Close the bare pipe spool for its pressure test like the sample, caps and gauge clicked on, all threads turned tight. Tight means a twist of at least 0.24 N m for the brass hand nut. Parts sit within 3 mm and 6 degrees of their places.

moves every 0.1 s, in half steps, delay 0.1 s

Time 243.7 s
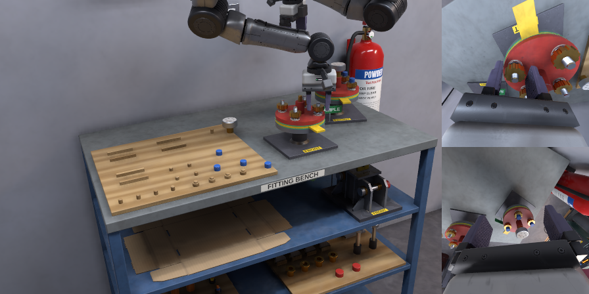C526 R560589654507599514561484578094e620564600 L566628568500600500401500516042e488555570

L502500499500414500500
L502500499500396500500
L500500500500394500500
L498500501500394500500
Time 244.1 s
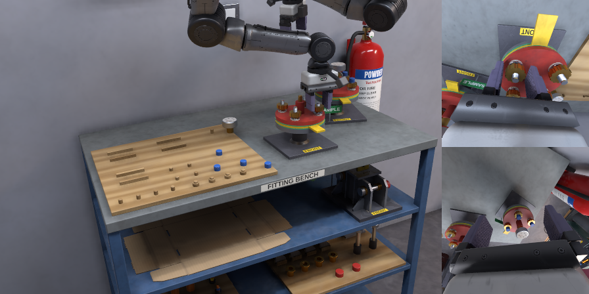C526 R560589654507599514561484578094e620564600 L566628568500600500407500464041e487560561

L500500500500394500500
L500500500502394499500
L500500500503392501500
L499502498500394500500
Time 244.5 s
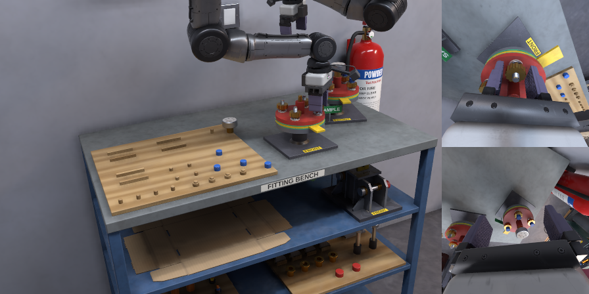C526 R560589654507599514561484578094e620564600 L566628568500600500461500408041e488567546

L502502499500394500500
L500500500500394500500
L500500500500394500500
L500500500501394502500e535506440
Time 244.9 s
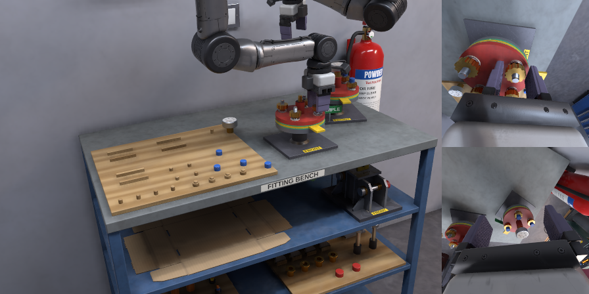C526 R560589654507599514561484578094e620564600 L566628568500600500540499408041e494571531

L502500499500394500500
L501498502500394500500
L500500500500394500500
L502500499501394502500
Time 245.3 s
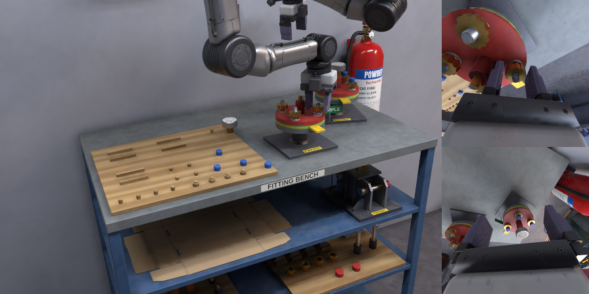C526 R560589654507599514561484578094e620564600 L566628568500600499594499465041e502572517

L502500499501394502500e553488451
L501498502502394499500
L498500501502394499500
L502500499500394500500
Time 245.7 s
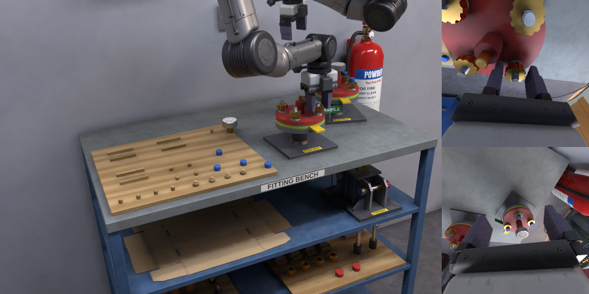C526 R560589654507599514561484578094e620564600 L566628568500600500590500544041e514569506

L502500499500394500500e546480474
L500500500501394502500e513494494
L498500501501394502500e498500501
L500500500500394500500e500500500
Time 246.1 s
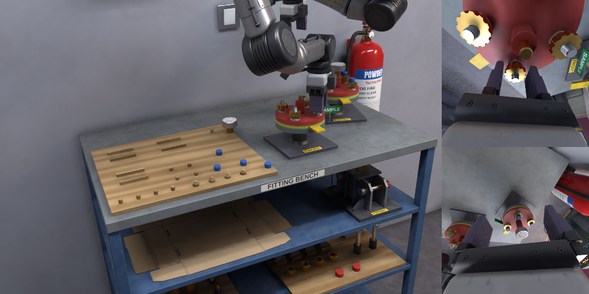C526 R560589654507599514561484578094e620564600 L566628568500600500531500595041e524565500

L502500499500400500500e498500501
L500500500500438500500e496502501
L498500501500478500500
hold
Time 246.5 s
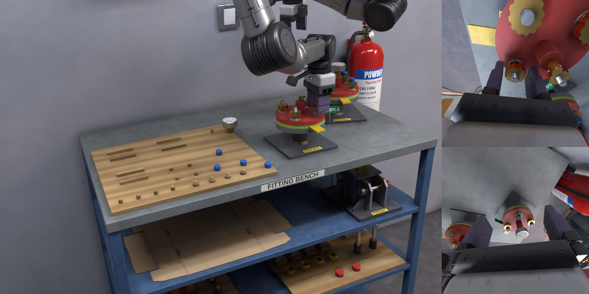C526 R560589654507599514561484578094e620564600 L566628568500600500466500594041e523565500

L500500500500500500479
hold
hold
hold
hold
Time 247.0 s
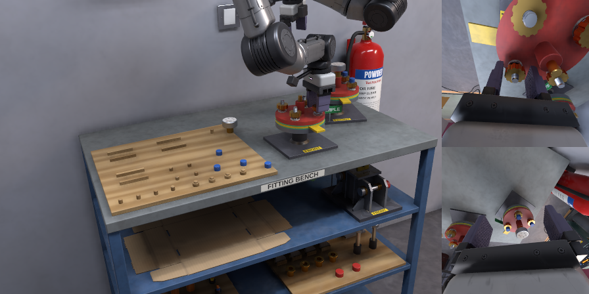C526 R560589654507599514561484578094e620564600 L566628568500600500464500593040e523566500

hold
hold
hold
L500498500500546500500
L501498502500590500500e444522533
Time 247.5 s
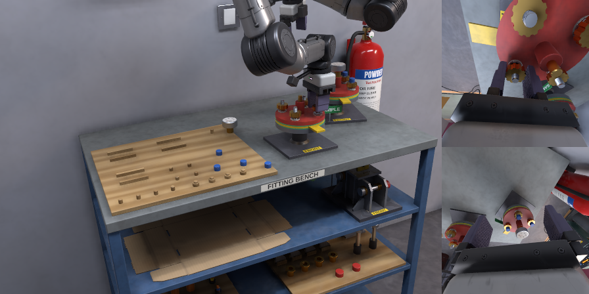C526 R560589654507599514561484578094e620564600 L566628568500600500464500593032e523566500

L501500502500606500500
L502498499500608500500e438518548
L502498499500606500500
L502498499500606500500
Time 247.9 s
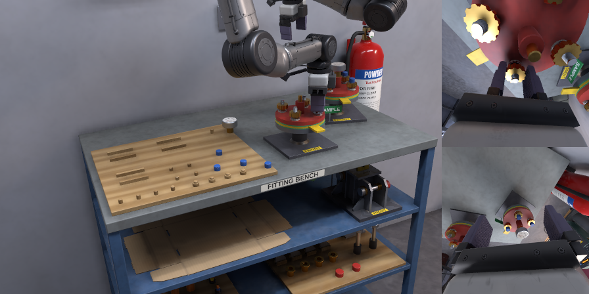C526 R560589654507599514561484578094e620564600 L566628568500600500536500593032e511570508

L502498499500606500500e446508560
L502498499500608500500
L502498499500606500500
L502500499500606500500
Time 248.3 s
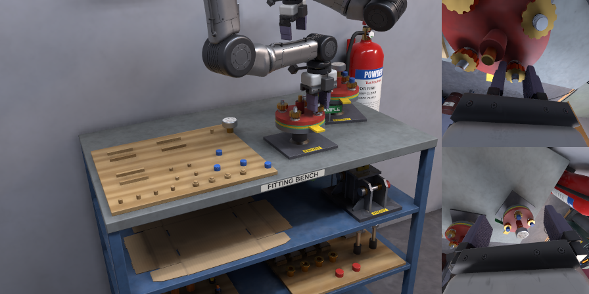C526 R560589654507599515561484578094e620564600 L566628568500600500592500539032e500572521

L499500498500608500500e462492570
L499500498500606500500
L499500498500604500500
L499500498500606500500e475482571
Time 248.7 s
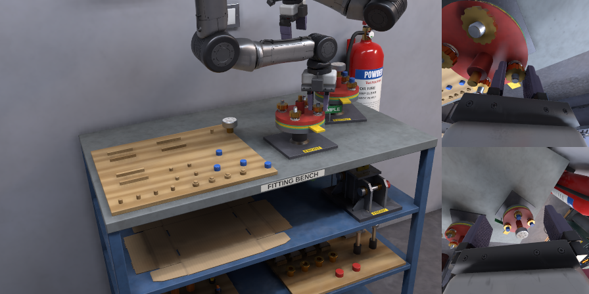C526 R560589654507599515561484578094e620564600 L566628568500600500592500460032e492570535

L499500498500608500500
L499500498500606500500
L499500498500606500500
L500500500500606500500
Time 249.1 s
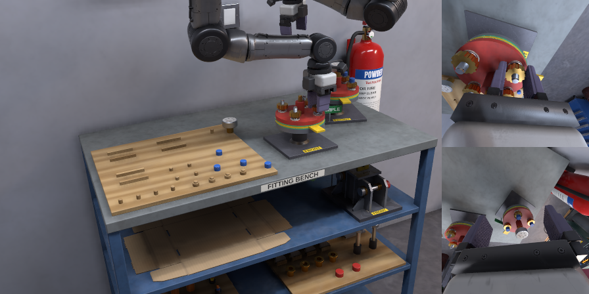C526 R560589654508599514561484578094e620564600 L566628568500600500535500406032e488566550

L500500500500606500500e499466572
L500500500500606500500
L500500500500606500500
L498500501500606500500e509470546
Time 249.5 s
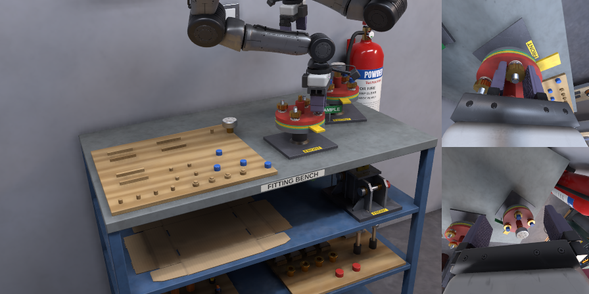C526 R560589654508599514561484578094e620564600 L566628568500600500466500406032e488559565

L498500501500606500500e505484522
L498500501500606500500e501496504
L500500500500606500500e499502498
L500500500500598500510e499502498
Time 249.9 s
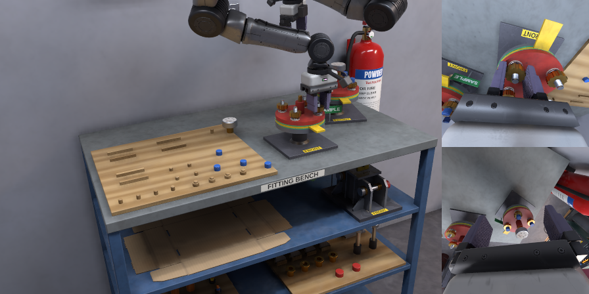C526 R560589654507599514561484578094e620564600 L566628568500600500405500469032e489554571

L500500500500562500509
L500500500500522500500e499500498
hold
hold
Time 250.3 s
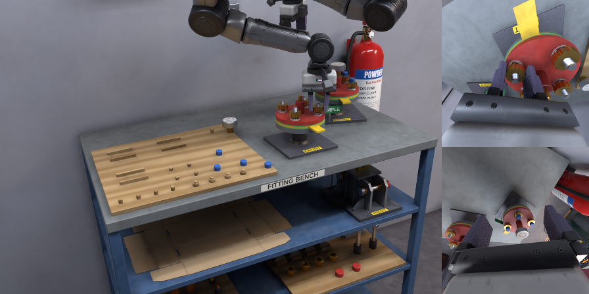C526 R560589654507599514561484578094e620564600 L566628568500600500401500516036e489554571

L501498502
L501498502500492500500
L500500500500456500500
L502500499502418499500
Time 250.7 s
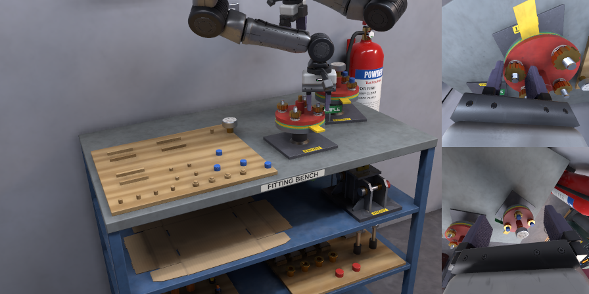C526 R560589654507599514561484578094e620564600 L566628568500600500401500514041e489555571

L502500499500398500500
L500500500500396500500
L498500501500398500500
L500500500500396500500
